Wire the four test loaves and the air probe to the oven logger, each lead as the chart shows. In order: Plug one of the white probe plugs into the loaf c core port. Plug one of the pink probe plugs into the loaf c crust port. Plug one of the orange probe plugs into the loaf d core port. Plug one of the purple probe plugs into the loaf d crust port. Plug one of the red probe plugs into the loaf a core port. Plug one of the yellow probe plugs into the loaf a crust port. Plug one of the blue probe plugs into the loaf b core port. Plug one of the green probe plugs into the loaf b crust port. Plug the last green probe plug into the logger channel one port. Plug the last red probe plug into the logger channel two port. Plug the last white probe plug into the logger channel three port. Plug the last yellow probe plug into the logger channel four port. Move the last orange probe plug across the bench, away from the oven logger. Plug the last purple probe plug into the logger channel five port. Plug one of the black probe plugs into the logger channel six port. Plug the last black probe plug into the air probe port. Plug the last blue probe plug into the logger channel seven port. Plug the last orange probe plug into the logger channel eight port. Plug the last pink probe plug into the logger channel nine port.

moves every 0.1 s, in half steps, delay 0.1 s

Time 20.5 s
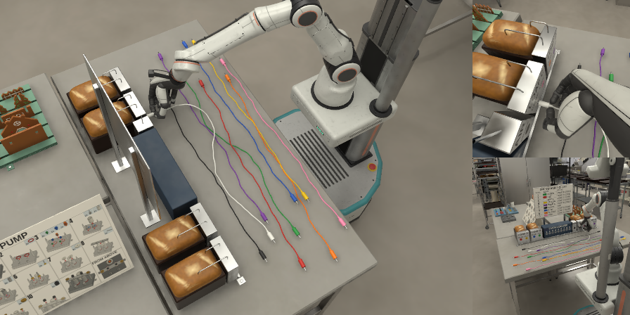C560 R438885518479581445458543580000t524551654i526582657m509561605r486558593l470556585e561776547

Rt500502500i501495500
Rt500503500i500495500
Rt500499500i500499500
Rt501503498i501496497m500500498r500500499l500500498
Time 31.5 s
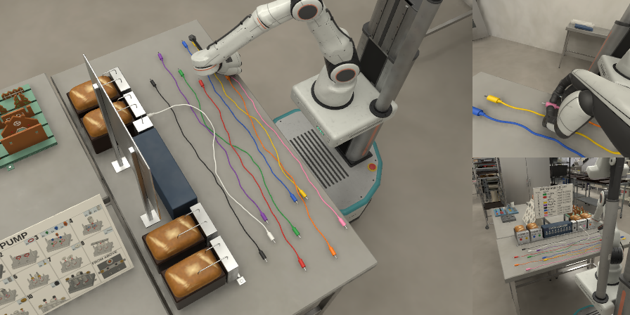C560 R496896590477590537587501550000t527553653i526581654m509561593r486558583l470559575e563775553

R508476508t500513494i502488495m500501497r499501497l500501497
R506470506t501511495i502489496m500502498r500502498
R506476504t500507497i501494498m500502498r500502498
R504488502t500505498i501496498m500502498r500502499
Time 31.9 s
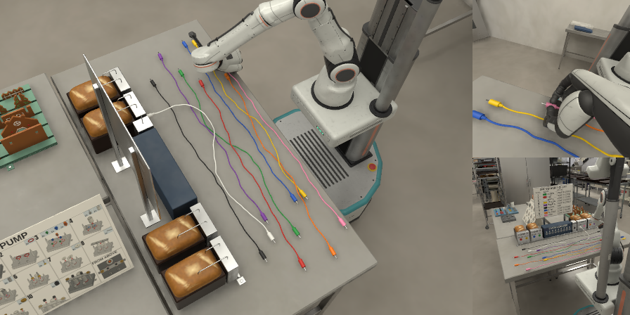C560 R496891591478590537587500550000t526554654i526581655m509563590r486560580l469560572e566773553

hold
Rm500501500
Rt500506497i501495498
hold
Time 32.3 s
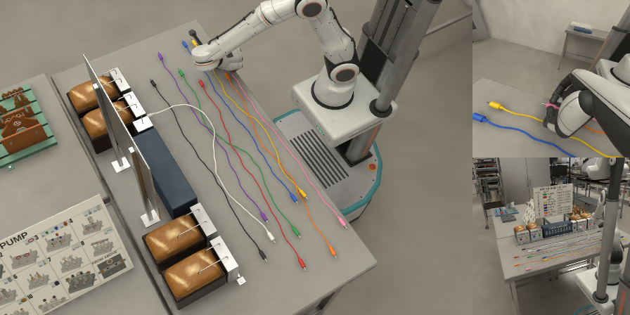C560 R497891591478590538587500550000t525553654i526581655m509564589r486561579l469560572e566773553

hold
R504496502
R506492502
R506490502
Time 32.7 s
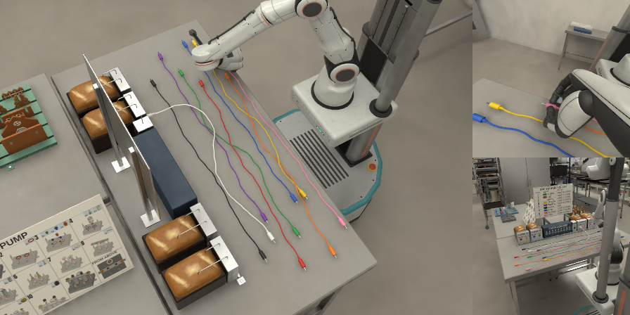C560 R497890591478590538587500550000t525553654i526581655m509564589r486561579l469560572e567772553

R504492502
R504494502
hold
hold
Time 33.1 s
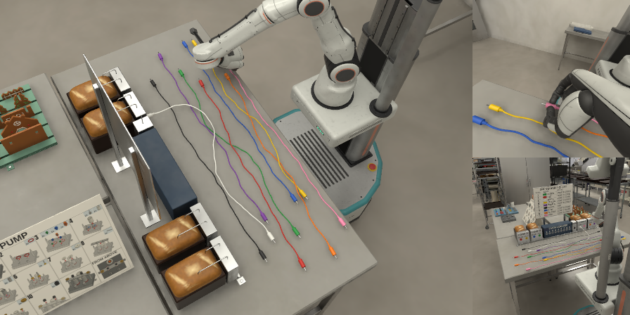C560 R498889591478590538587500550000t525553654i526581655m509564589r486561579l469560572e568772553

R500500500
R500496500
R498480498
R494462494500498500500
R482460478496488502500
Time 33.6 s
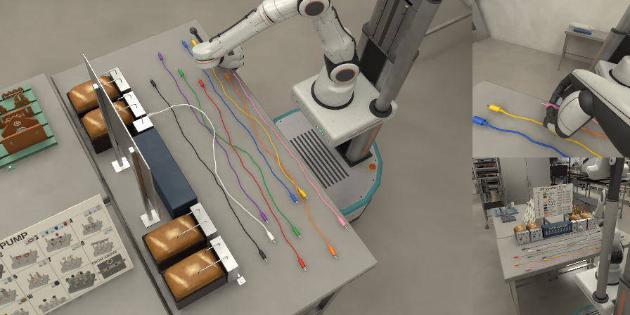C560 R497884591478590538586500551000t525553654i526581655m509564589r486561579l469560572e569771553

R467470461494478504500t501507497i501494498
R459480455492470504500
R459492457490468504500
R461496461490466506500t501508497i501493497
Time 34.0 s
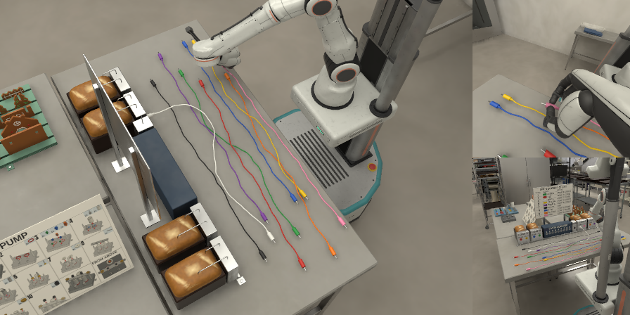C560 R488880581469591527574506567000t526554654i526581656m509564589r486561579l469560572e574769551

R465498463490466506500t501509496i501492496
R467500465488466506500t501511495i501490495
R467498467488466506500t501512494i502489495
R469498469488466506500t501514493i502487494
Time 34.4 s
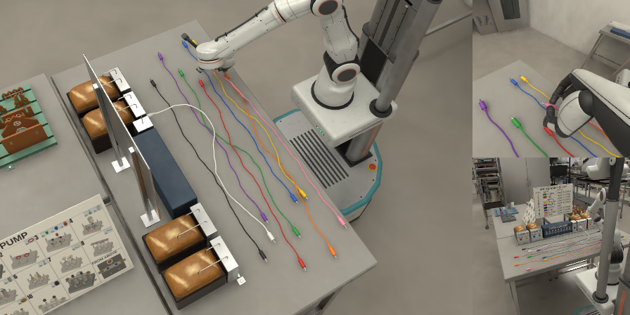C560 R479880572461591511555514583000t526554654i526581656m509564589r486561579l469560572e578767551

R471498469488466506500i502487493
R471498471488466506500t501515492i503486492
R469500473488466506500
R469498473488466506500
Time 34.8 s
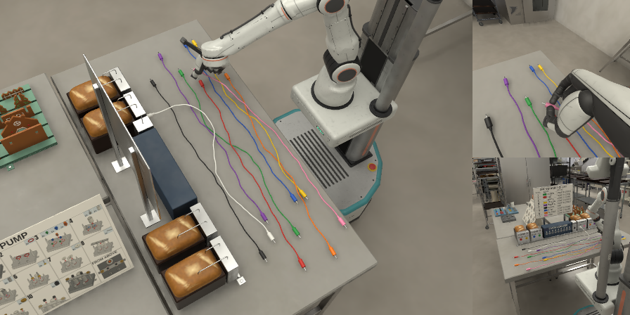C560 R472880564457590493531522592000t526554654i526580656m509564589r486561579l469560572e582766552

R469498473490466506500
R469500471490466506500
R469500471488468506500
R467500471488468506500
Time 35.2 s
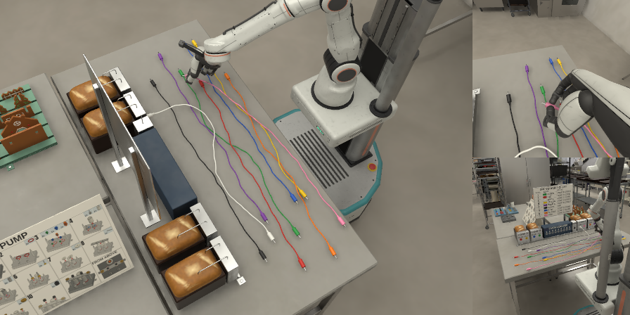C560 R465880557458587475506530595000t526554654i526580656m509564589r486561579l469560572e583765553

R465498471488466506500
R463500469488466506500
R461500467488466508500
R457500463488466508500
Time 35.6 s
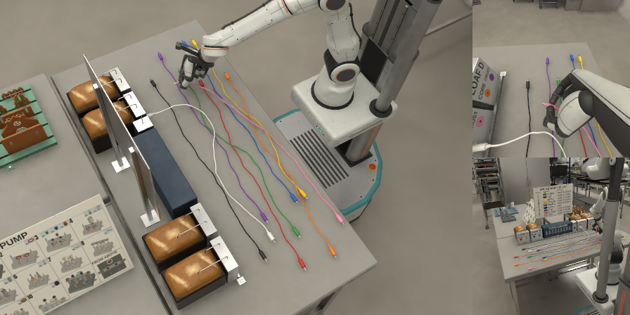C560 R458880549462584460485536592000t526554654i526580656m509564589r486561579l469560572e581766554

R453500463490466506500
R449504463490468506500
R451510463490472506500
R457512471492480504500
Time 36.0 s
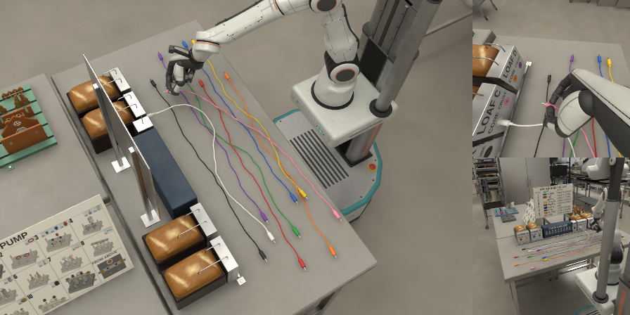C560 R446882539472579445459542581000t526554654i526580656m509564589r486561579l469560572e573769554

R466510481496490504500
R482506490
R496502498498500502500
Rt501513494i502487494
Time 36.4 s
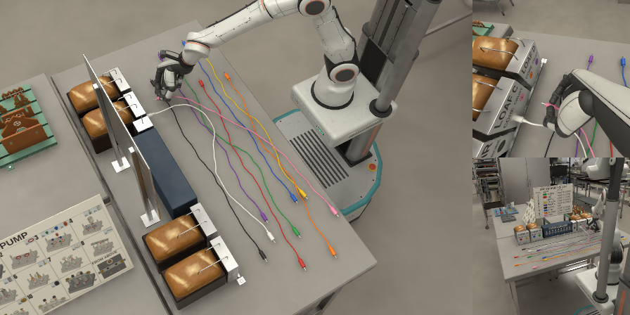C560 R442883535474577442455543578000t526554654i526580656m509564589r486561579l469560572e568772554

Rt500509496i501492496m500500499
Rt500507497i501494497
hold
R498498498500498498500m500500501
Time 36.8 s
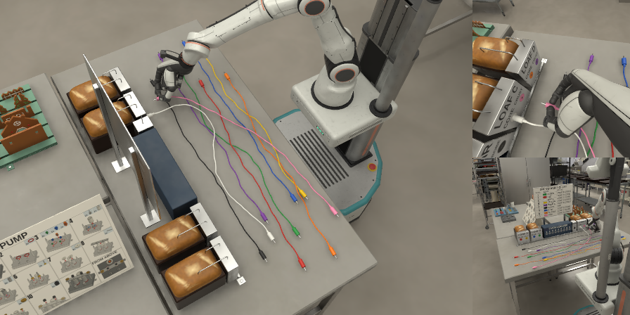C560 R442883536473577442455543578000t525554655i526580656m509564588r486561579l469560572e568772554

R482496490504496492500
R464494481510492484500
R457496475512492484500
R462498477510494488500t501509496i502492496
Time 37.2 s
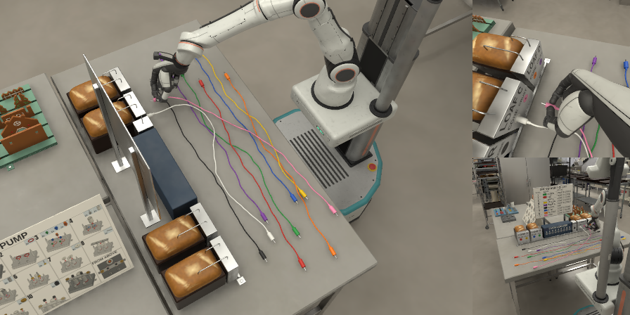C560 R436883533482581445455543578000t525554655i526580656m509564589r486561579l469560572e560777552

R470496483504496492500t501510495i502491495
R478496486500498498500t501512494i502489494
R486498490t501513493i502488493
R490498492t501512494i502489494
